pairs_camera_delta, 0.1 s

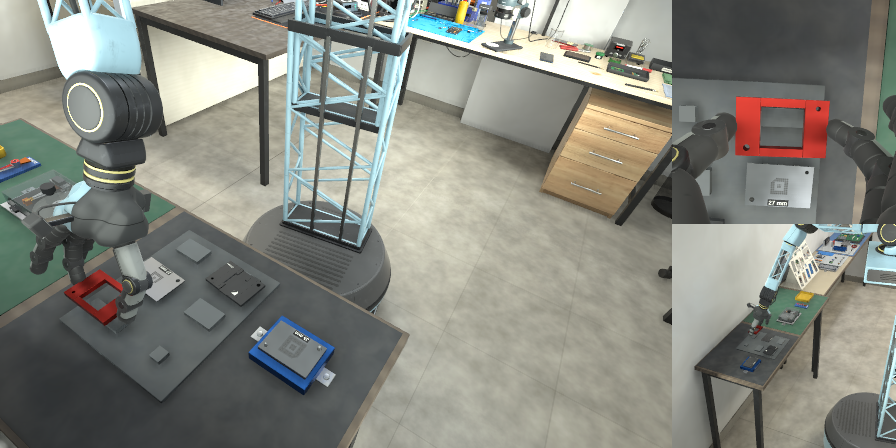R -353 98 602, -29 87 39, -84 -43 33, 88, tips 0 -58 176, 30 100 173, 0 53 178, -30 100 174. Camera 572, 11 -75 -65

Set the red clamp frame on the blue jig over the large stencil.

position x=+2 y=-2 z=-2 grip=-15 thumb thumb_x=+0 thumb_y=+6 thumb_z=+0 index index_x=+0 index_y=+0 index_z=+0 middle middle_x=+0 middle_y=-7 middle_z=+0 ring ring_x=+0 ring_y=+0 ring_z=+0
